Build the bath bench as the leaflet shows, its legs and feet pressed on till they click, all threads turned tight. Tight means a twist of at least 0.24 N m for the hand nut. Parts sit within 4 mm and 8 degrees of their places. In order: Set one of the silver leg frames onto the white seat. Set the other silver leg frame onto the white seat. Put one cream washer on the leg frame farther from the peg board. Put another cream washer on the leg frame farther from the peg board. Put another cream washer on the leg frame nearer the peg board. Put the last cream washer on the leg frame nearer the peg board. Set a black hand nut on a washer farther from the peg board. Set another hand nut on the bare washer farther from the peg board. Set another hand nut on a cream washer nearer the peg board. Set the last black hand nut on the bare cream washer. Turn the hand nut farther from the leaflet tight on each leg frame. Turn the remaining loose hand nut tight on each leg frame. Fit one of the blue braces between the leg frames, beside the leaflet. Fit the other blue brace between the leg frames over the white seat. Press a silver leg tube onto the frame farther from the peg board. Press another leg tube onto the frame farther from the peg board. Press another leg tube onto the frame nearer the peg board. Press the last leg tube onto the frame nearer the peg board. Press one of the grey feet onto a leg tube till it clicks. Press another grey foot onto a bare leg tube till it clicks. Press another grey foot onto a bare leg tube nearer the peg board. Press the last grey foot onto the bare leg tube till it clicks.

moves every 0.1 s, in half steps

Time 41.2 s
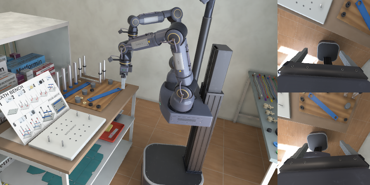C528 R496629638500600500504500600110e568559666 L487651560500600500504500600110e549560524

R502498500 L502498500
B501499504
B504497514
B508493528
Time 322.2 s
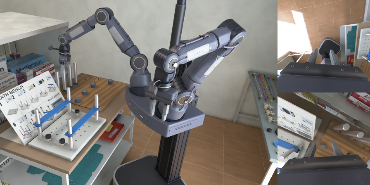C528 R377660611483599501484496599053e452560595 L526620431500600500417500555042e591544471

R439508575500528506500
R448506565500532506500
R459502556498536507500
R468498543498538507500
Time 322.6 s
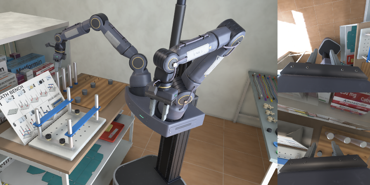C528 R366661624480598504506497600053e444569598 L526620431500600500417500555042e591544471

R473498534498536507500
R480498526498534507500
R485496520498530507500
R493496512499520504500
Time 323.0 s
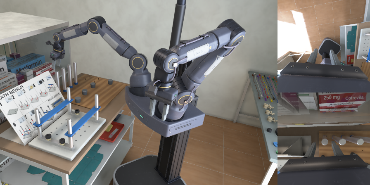C528 R361661630477597507530500595053e441573599 L526620431500600500417500555042e591544471

hold
hold
hold
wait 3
R504498499
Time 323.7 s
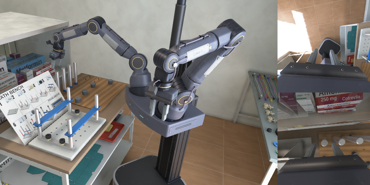C528 R360661631477597508534500594053e441574598 L526620431500600500417500555042e591544471

hold
hold
hold
R506524500
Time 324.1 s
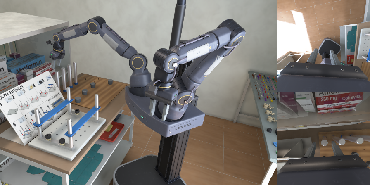C528 R361661631477597508534500594053e441573598 L526620431500600500417500555042e591544471

R510552499
R510564499
R506560499
R502554500
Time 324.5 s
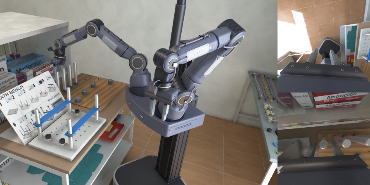C528 R362674631477597508534500594053e438578599 L526620431500600500417500555042e591544471

R502552500
R502530500
R504510499
R502498500500500500500
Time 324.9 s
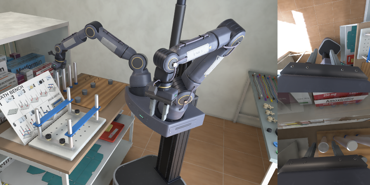C528 R362680631477597508534500594053e436581600 L526620431500600500417500555042e591544471

hold
hold
R502498500500500500460
R502496500500500500460
R502496500500500500460
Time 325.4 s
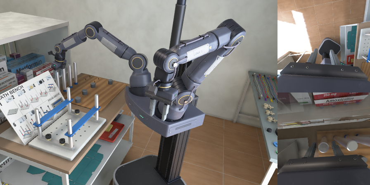C528 R362680631477597508534500594046e436582600 L526620431500600500417500555042e591544471

hold
R502498500500500500461
hold
R504494499
R504474501
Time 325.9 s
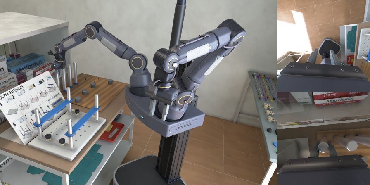C528 R362680631477597508534500594028e436581600 L526620431500600500417500555042e591544471

R505450497
R525438477
R548440455
R560438437
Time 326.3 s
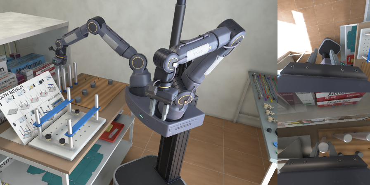C528 R366670626477597508534500594028e442571597 L526620431500600500417500555042e591544471

R564436426
R560440419500498500500
R554440412500496500500
R547440408500496498500
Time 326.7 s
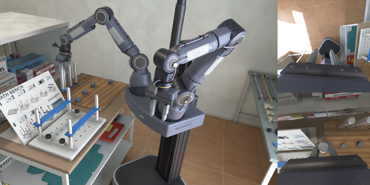C528 R378657610476597508533500595028e455556590 L526620431500600500417500555042e591544471

R541442403500494498500
R533444401500492500500
R526446399500492500500
R517448397500490498500
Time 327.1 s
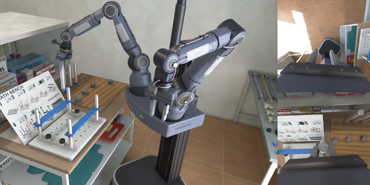C528 R384647592476597507528500596028e465547584 L526620431500600500417500555042e591544471

R508452395500486500500
R501454392500484500500
R497456389500482500500
R490458389498480500500
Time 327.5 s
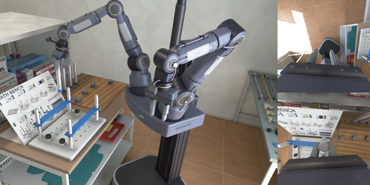C528 R385636567476597505517500598028e468545579 L526620431500600500417500555042e591544471

R487462392498478500500
R484466390500474500500
R482466387500472500500
R480468388500470500500
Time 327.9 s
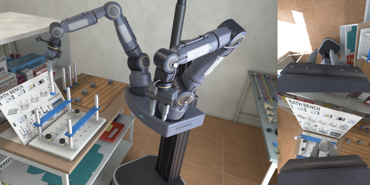C528 R382629544476597500499500600028e465547571 L526620431500600500417500555042e591544471

R480470389498468500500
R482472387498466500500
R483472387498464500500
R488474388500460500500
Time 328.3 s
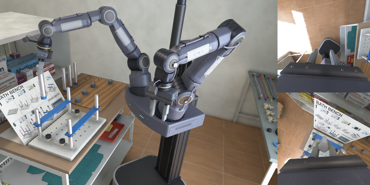C528 R378623520477597494476500597028e459553561 L526620431500600500417500555042e591544471

R491478399500462502500
R496484412499466502500
R501490430498472500500
R502504458498482500500
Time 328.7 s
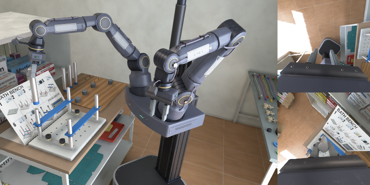C528 R377620501479597489453500588028e454560551 L526620431500600500417500555042e591544471

R501516487
R500520502
R501514504500500500500
hold
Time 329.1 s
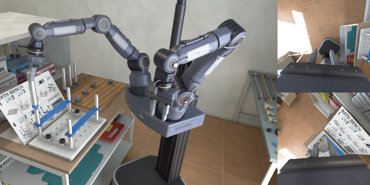C528 R376623499479597488450500587028e453561551 L526620431500600500417500555042e591544471

R502502501
hold
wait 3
R501498504
hold
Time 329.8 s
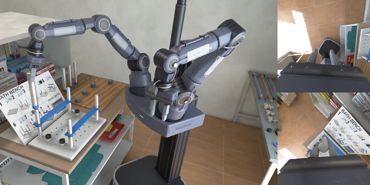C528 R376624499479597488450500587028e453561551 L526620431500600500417500555042e591544471

R501498504
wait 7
R502504501
R502510501
R503512503
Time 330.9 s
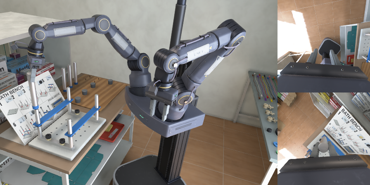C528 R376625499479597488450500586028e453561551 L526620431500600500417500555042e591544471

R503512503
R500510502
R500514502
R502530501
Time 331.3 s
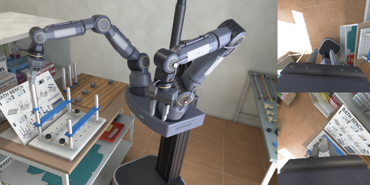C528 R376627499479597488450500587028e453562551 L526620431500600500417500555042e591544471

R502550501
R500560502
R501560504
R503560503
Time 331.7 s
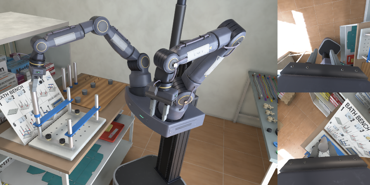C528 R376639499479597488450500587028e451563550 L526620431500600500417500555042e591544471

R502558501e492516485
R502548501
R502540501
R502530501
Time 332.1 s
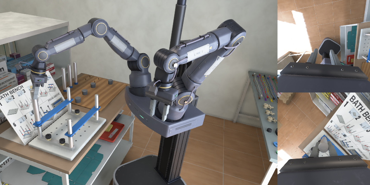C528 R377648499479597488450500587028e450566548 L526620431500600500417500555042e591544471

R500538502
R500540502
hold
R503520503
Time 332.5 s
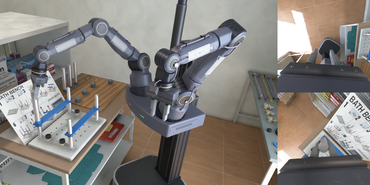C528 R377649499477596487450500587028e450566548 L527620431500600500417500555042e591544471

R503504503
R502498501
R502492501
hold
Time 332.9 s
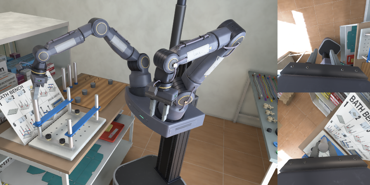C528 R377649499478597487450500587028e451565548 L526620431500600500417500555042e591544471

hold
hold
R502498501500500500500
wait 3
R502498501500500500524
hold
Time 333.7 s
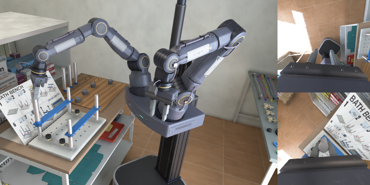C528 R377649499478597487450500587028e451565548 L526620431500600500417500555042e591544471

hold
hold
hold
hold
R500498502
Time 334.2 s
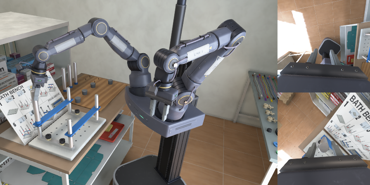C528 R377649499478597488450500587052e451565548 L526620431500600500417500555042e591544471

R500476502
R500448502501500498500
R500432502
R501432504500500500500
